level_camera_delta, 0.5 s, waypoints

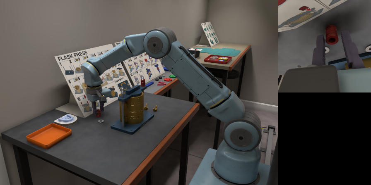R -193 451 967, 1 100 0, 72 0 70, 28. Camera 483, 0 35 94, 100 0 0

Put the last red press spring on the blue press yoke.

R502509502500500501472
